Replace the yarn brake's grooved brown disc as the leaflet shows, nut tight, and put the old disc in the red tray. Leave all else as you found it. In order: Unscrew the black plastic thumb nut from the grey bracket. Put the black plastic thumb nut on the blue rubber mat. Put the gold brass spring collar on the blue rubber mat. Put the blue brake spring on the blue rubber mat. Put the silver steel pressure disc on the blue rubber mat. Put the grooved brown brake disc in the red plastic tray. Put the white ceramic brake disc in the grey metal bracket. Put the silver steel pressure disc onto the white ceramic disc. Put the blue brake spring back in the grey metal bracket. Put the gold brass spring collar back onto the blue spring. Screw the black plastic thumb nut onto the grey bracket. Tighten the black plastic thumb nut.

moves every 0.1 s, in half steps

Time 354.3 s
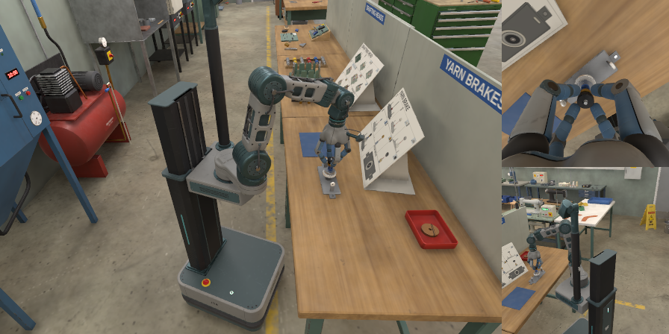C537 R573677495500600500400500496031t500476658i526500657m500526657r473500658e509588472

Rt500506500i495500500m500495500r506500500
R500500500500504500500t500506500i495500500m500495500
R500500500500506500500t500500499i499500500m500499500r505500500
R498500501500514500500t500505498i495500498m500494498r505500498
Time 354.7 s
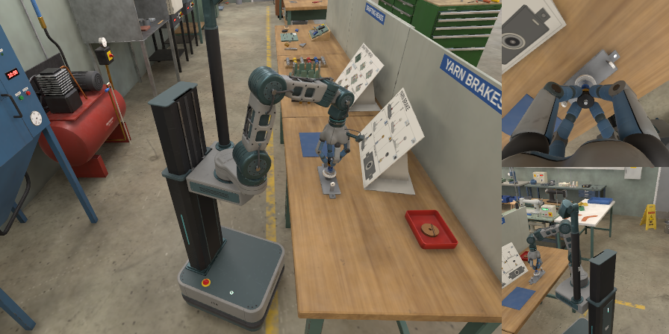C537 R573677495500600500400500499026t500479659i523500658m500524658r477500658e509588472

R498502501500550500500t500511494i486500493m500485493r514500493e498506496
R500502500500588500500t500518492i477500488m500477488r521500488
R499500498500608500500t500518491i475500486m500475486r523500487
R500500500500614500500i476500487
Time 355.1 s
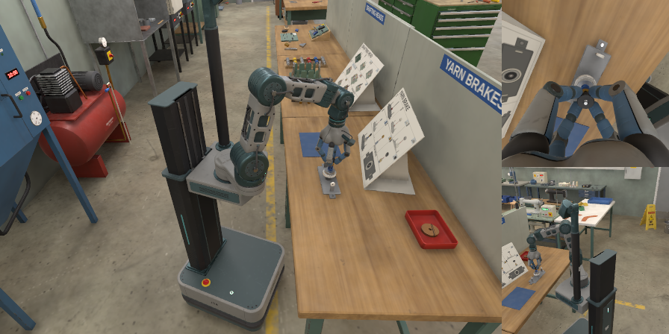C537 R573677495500600500414500550023t500480658i521500657m500522657r479500657e509589472

R498500501500614500500
R498500501500612500500
R498500501500612500500
R500500500500612500500
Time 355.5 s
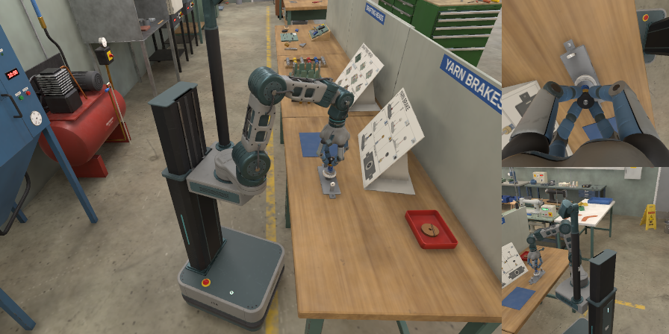C537 R573677495500600500478500597023t500480658i521500657m500522657r479500657e509588472

R500500500501612502500
R500500500501614502500
R501500502500614500500
R501500502500612500500
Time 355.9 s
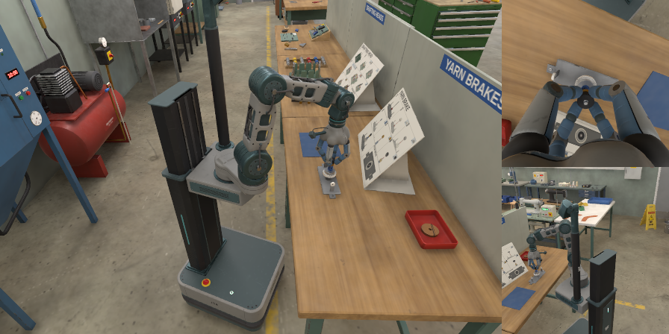C537 R573677495500600500556500583023t500480658i521500657m500522657r479500657e509588472

R501500502500612500500
R501500502500612500500e498502496
R501500502500612500500
R500500500502612499500
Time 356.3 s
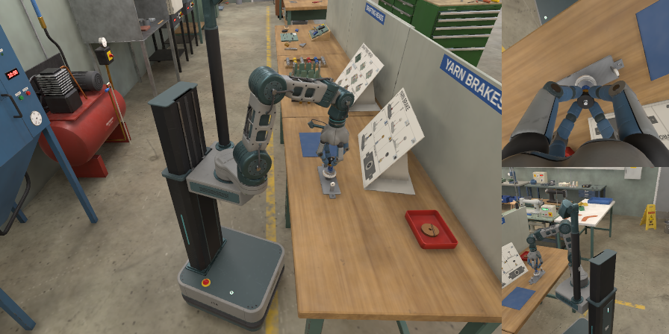C537 R573677495500600500599500517023t500480658i521500657m500522657r479500657e509588472

R500500500500614500500
R500500500500614500500
R502500499500612500500
R502500499500612500500
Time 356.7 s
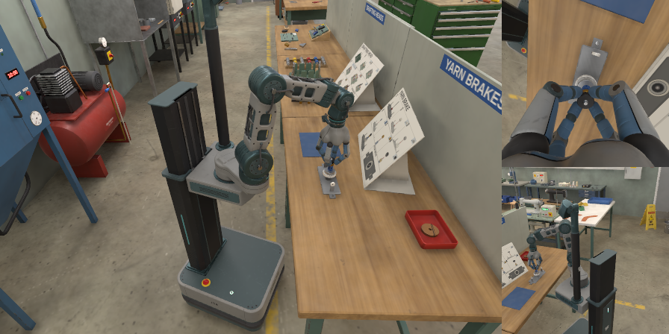C537 R573677495500600500580500440023t500480658i521500657m500522657r479500657e509588473

R500500500500614500500
R500500500500614500500
R500500500500612500500
R500500500500612500500e501502497
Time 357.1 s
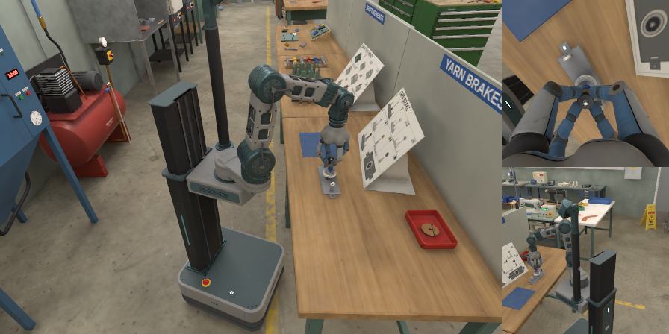C537 R573677495500600500510501401023t500480658i521500657m500522657r479500657e509587473

R500500500500612500500
R500500500500612500500
R500500500498614501500
R500500500498606501500
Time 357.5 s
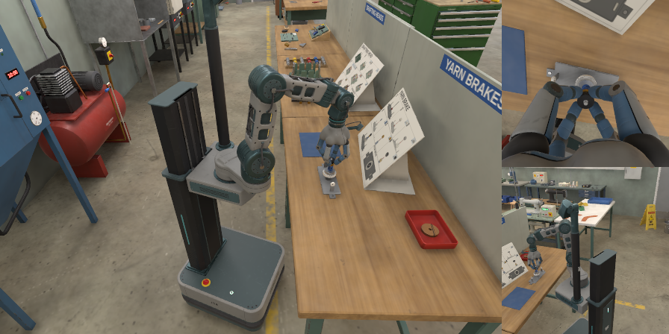C537 R573677495500600500435500424023t500480658i521500657m500522657r479500657e509587473

R499500498500568500500
hold
R499500498500504500500
hold
hold
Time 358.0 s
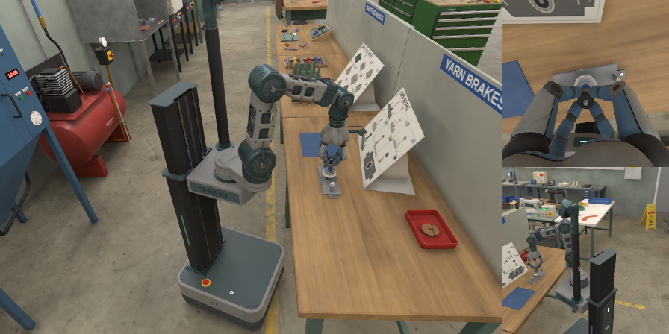C537 R573677495500600500415500447023t500480658i521500657m500522657r479500657e509587473

R500500500500498500500t500509496i488500494m501487494r512500494
R500500500500496500500t500499500i501500500m500499500r501500500
R500500500500490500500t500498500i502500500m500502500r498500500
R500500500500480500500t500496500i504500500m500504500r496500500
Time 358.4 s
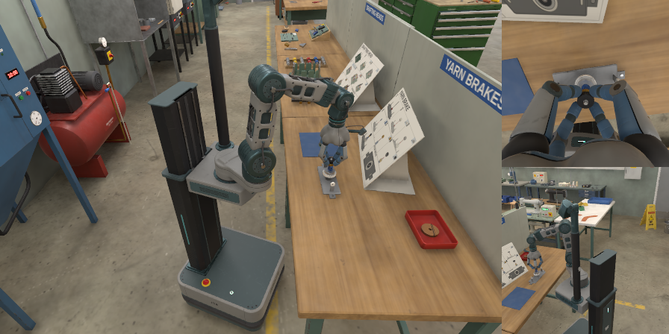C537 R573677495500600500418500443027t500477658i524500658m500524658r477500658e509587473

R500500500500454500500t500491499i508500499m500509499r491500499
R500500500500428500500t500491500i508500500m500509500r491500500
R500500500500406500500t500494500i505500500m500505500r495500500
R500500500500392500500t500499500m500501500
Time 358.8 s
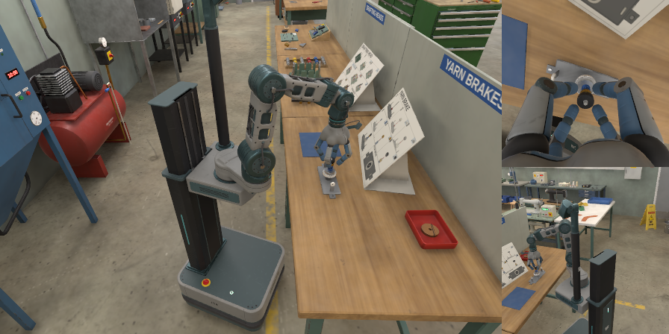C537 R573677495500600500460500408043t500469658i531500657m500531657r469500657e509587473

R500500500500386500500
R499500498500386500500
R499500498500386500500
R500500500500386500500
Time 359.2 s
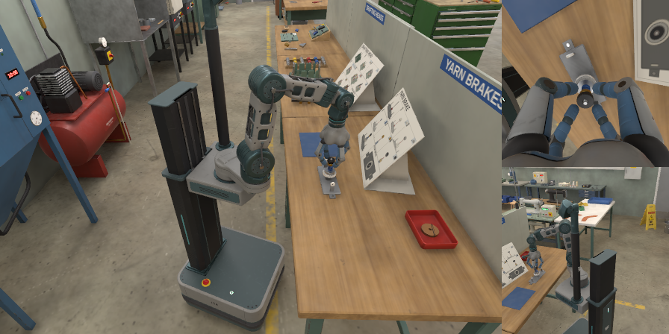C537 R573677495500600500541500409042t500470658i531500657m500531657r470500657e509587473

R501500502500386500500
R500500500500386500500
R500500500500386500500
R500500500500386500500
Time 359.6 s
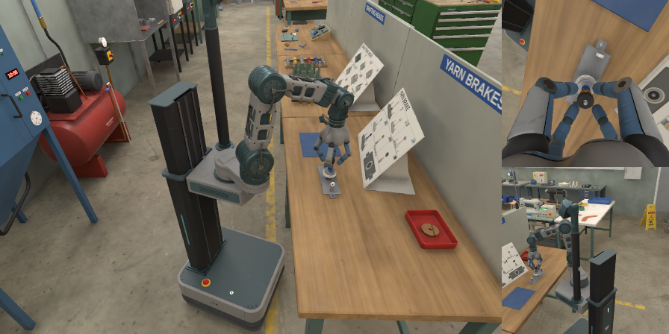C537 R573677495500600500595500468042t500470658i531500657m500531657r470500657e509587473

R500500500500386500500
R500500500500386500500
R500500500500386500500
R500500500500386500500
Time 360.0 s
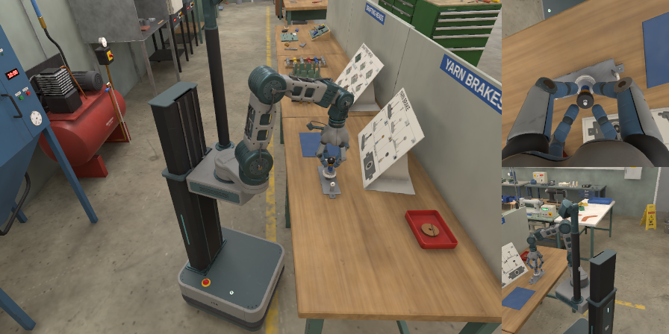C537 R573677495500600500587500548042t500470658i531500657m500531657r470500657e509588472

R500500500500386500500
R500500500500386500500
R500500500500386500500
R500500500500386500500
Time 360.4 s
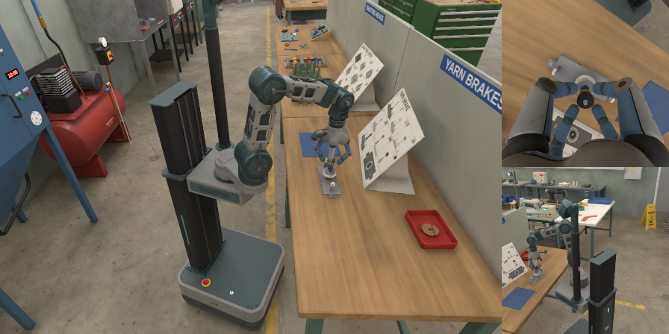C537 R573677495500600500524500597042t500470658i531500657m500531657r470500657e509588472

R500498500499386498500
R500498500499386498500
R500500500500386500500
R500500500500386500500
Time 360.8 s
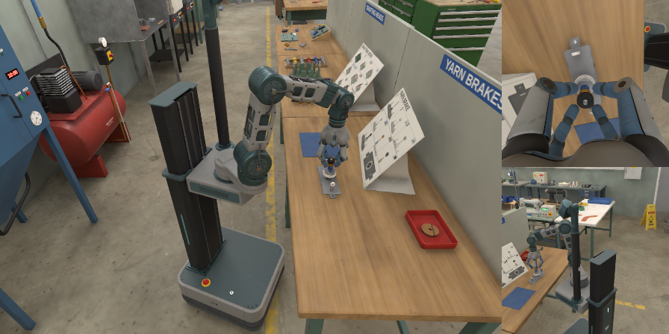C537 R573677495499600500444499583042t500470658i531500657m500531657r470500657e509588472

R500500500500386500500
R500500500499386498500
R500500500499386498500e498506496
R500500500500394500500
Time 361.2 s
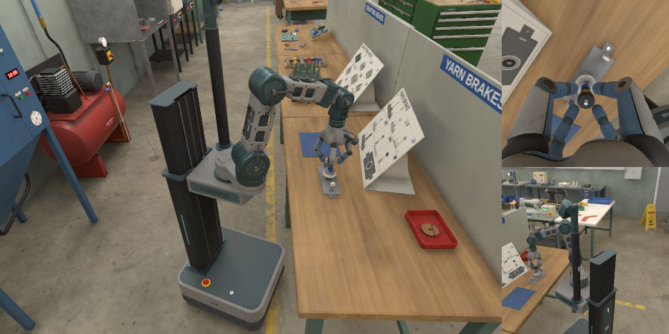C537 R573677495500600500401500516042t500470658i531500657m500531657r470500657e509588472

R497500499500432500500
R500500500500474500500
R500500500500496500500
hold
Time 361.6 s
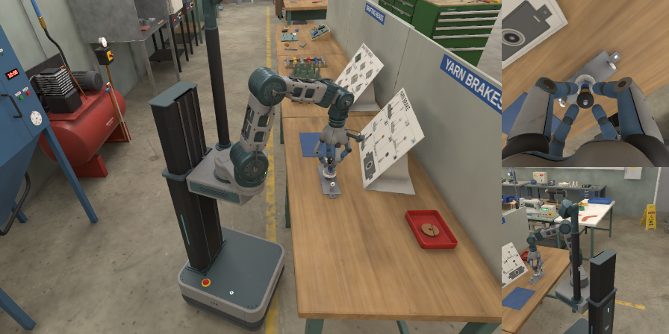C537 R573677495500600500400500495042t500470658i531500657m500531657r470500657e509589472

hold
Rt500505500i496500500m500495500r504500500
hold
Rt500505500i496500500r505500500
Rt500505500i496500500m500495500r505500500
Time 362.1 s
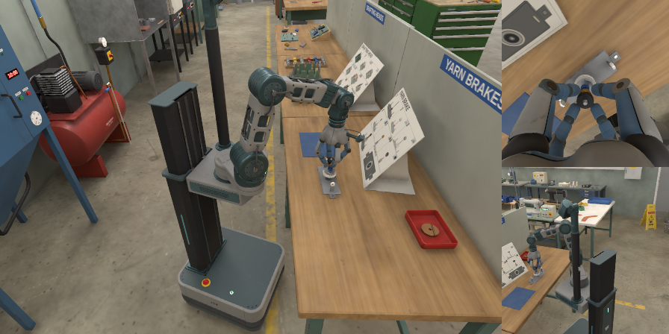C537 R573677495500600500400500495033t500474658i527500657m500527657r473500657e509589472

Rt500505500i496500500m500495500r505500500
Rt500505500i496500500m500495500r505500500
Rt500500499i496500500m500495500r505500500
Rt500500499i496500500m500500499r499500500
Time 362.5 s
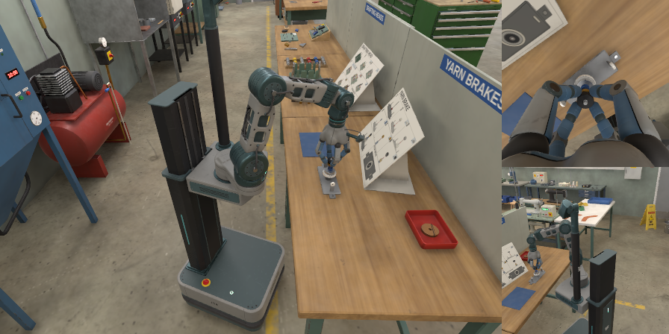C537 R573677495500600500400500495027t500477658i523500658m500523658r477500658e509589472

R500500500t500503499i499500500m500498499r502500499
Rt500515494i482500491m500481490r520500490
Rt500524487i469500480m500467480r534500479
Rt500524487i467500479m500465478r535500478
R500498500500524500500
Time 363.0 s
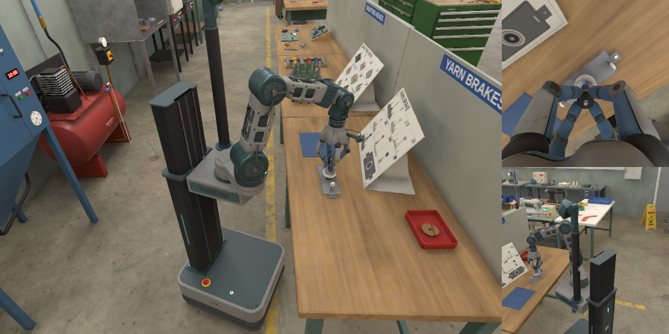C537 R573677495500600500400500495022t500480657i521500657m500521657r479500657e509589472

R500498500500568500500r533500479
R500498500500600500500t500524487i466500478m500464477r535500477
R498498501500610500500t500527484i463500473m500461472r539500472
R500498500500612500500t500529481i459500469m500457468r542500468
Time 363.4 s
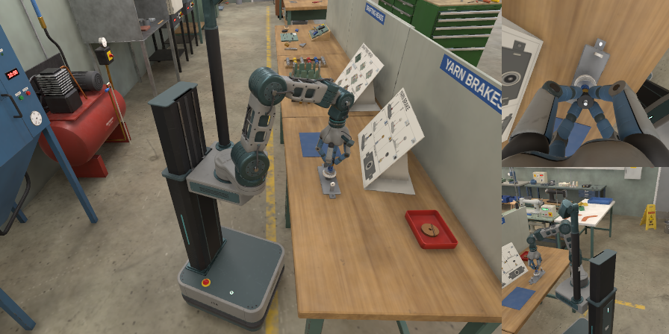C537 R573677495500600500415500553022t500480657i521500657m500521657r479500657e509588472

R500498500500614500500t500531480i458500467m500456466r544500466
R500498500500614500500
R500498500500612500500
R500498500498612501500
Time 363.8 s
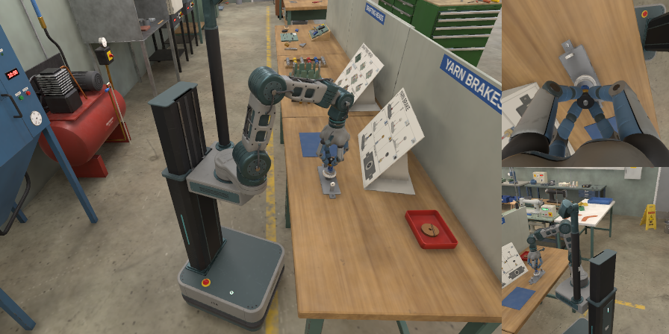C537 R573677495500600500481500598022t500480657i521500656m500521657r480500657e509588472

R501498502498612501500
R500498500500612500500
R500498500500614500500e500504496
R501498502500614500500
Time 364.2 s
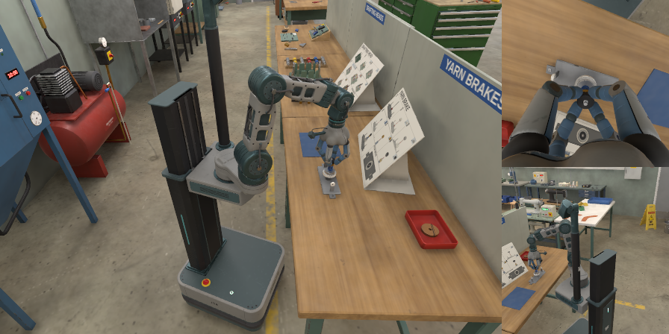C537 R573678495500600500559500581022t500480657i521500656m500521657r480500657e509588472

R500498500500612500500
R501498502500612500500
R500498500502612499500
R500498500502606499500
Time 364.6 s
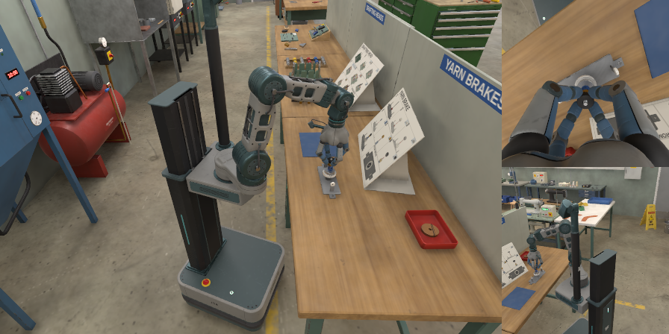C537 R573678495500600500599500513022t500480657i521500656m500521657r480500657e509588472

R500498500501592502500
R500498500501582502500t500526485i463500474m500461473r538500473
R500500500500578500500t500523487i467500477m500465476r535500476
R500500500500578500500t500526484i463500473m500461472r539500472
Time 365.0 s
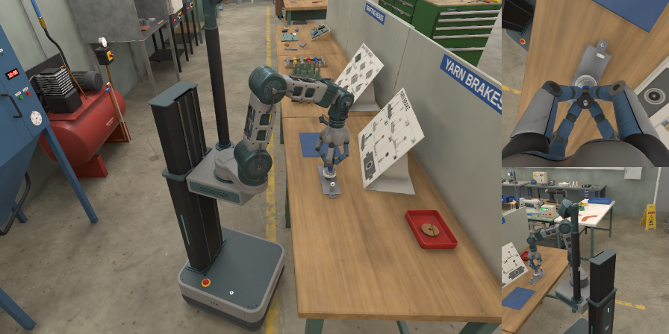C537 R573678495500600500588500453022t500480657i521500656m500521657r480500657e509588472

R500500500500578500500t500529482i459500469m500457468r542500468
R500500500500578500500t500530480i458500466m500456465r544500465
R500500500500580500500t500530481i458500467
R500500500500570500500
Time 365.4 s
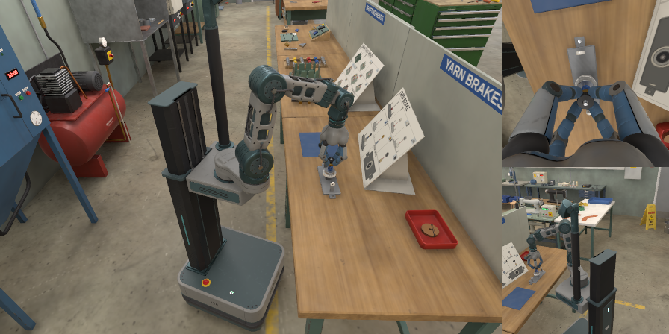C537 R573678495500600500551500414022t500480657i521500656m500521657r480500657e509587473

R500500500500550500500
R500500500500536500500
R500500500500492500500
hold
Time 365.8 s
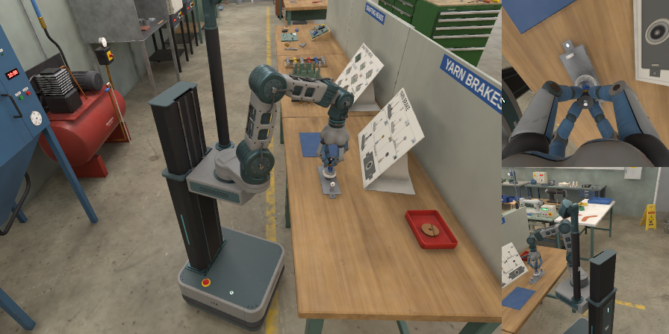C537 R573678495500600500535500406022t500480657i521500656m500521657r480500657e509587473

hold
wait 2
Rt500520489i470500481m500468480r531500480
Rt500505498i492500497m500492497r508500497
Rt500498500i502500500m500502500r498500500
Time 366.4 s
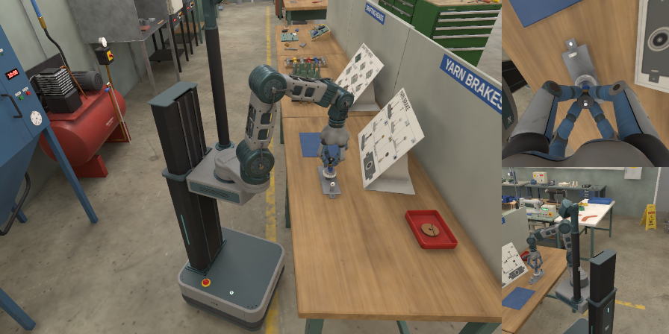C537 R573678495500600500538500408024t500479657i521500657m500522657r479500657e509587473

Rt500497500i504500500m500504500r497500500
Rt500494500i506500500m500506500r493500500
Rt500480500i520500500m500520500r480500500
Rt500478500i521500500m500521500r478500500
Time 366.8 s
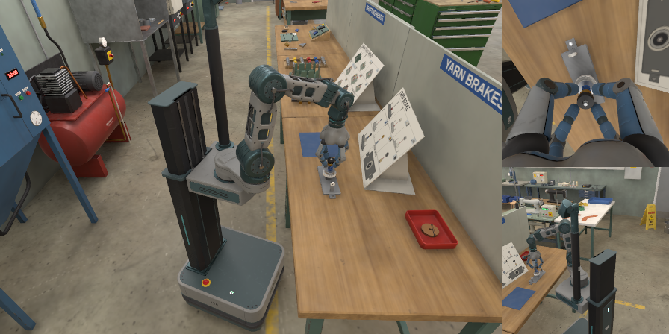C537 R573678495500600500538500408048t500466657i533500657m500533658r467500658e509587473

Rt500484500i516500500m500516500r484500500
Rm500507500
hold
R500492500
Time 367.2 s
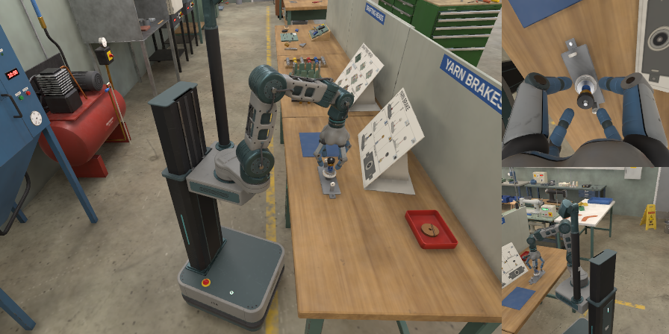C537 R573678495500600500538500407070t500455657i544500657m500544658r456500658e509587473

R500474500500498500500
R500452500500486500500
R499432503500456500500
R502424514500430496500
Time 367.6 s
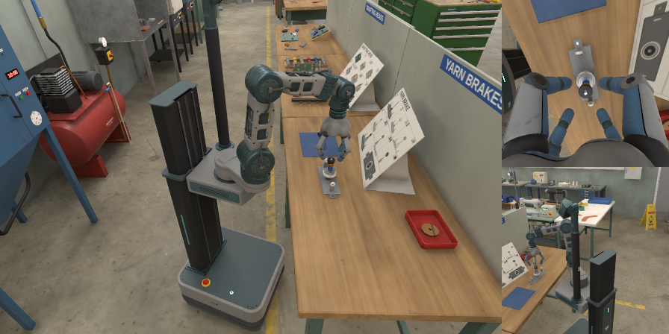C537 R573666496501600500556500417070t500455657i545500657m500544658r455500658e506587472

R507436547498424486500
R509454579497428477500
R512470595497442471500
R510482591497456473500
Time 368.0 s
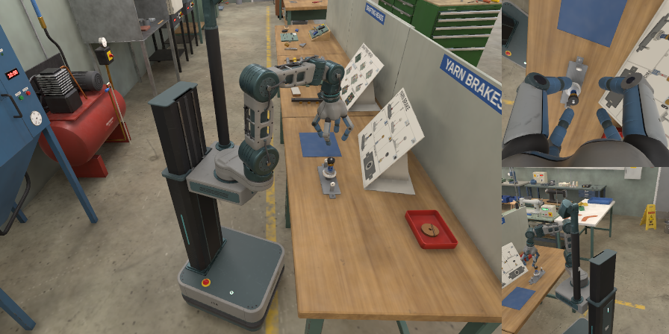C537 R575657512517598502587486452070t500455657i545500657m500544658r455500658e503586473

R508490570500470478500
R507492547500480485500
R503496523
hold
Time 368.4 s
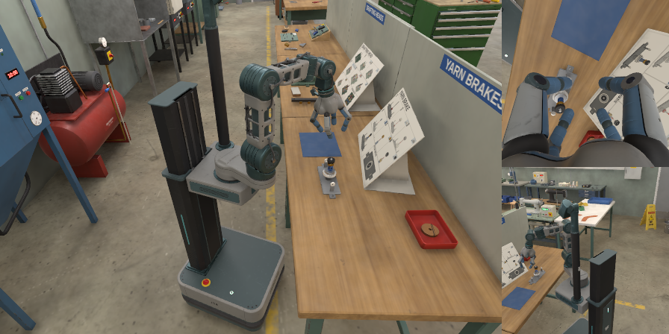C537 R576656520525597504590478463070t500455657i545500657m500544658r455500658e503586474

hold
hold
hold
hold
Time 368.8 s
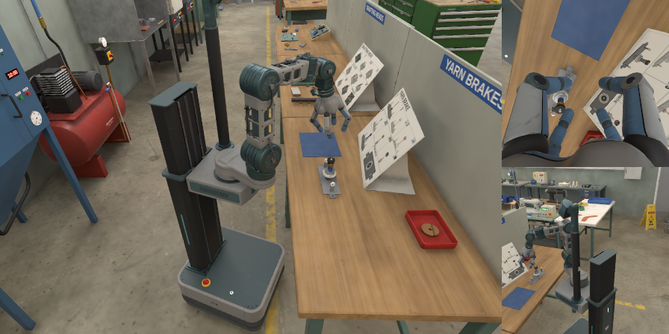C537 R576656520525597504590478463070t500455657i545500657m500544658r455500658e503586474

hold
hold
hold
hold
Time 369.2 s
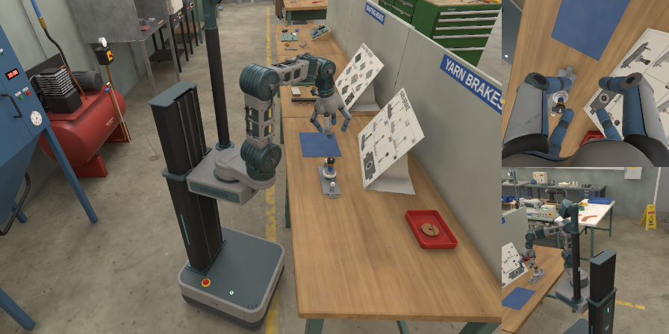C537 R576656520525597504590478463070t500455657i545500657m500544658r455500658e503586474

done
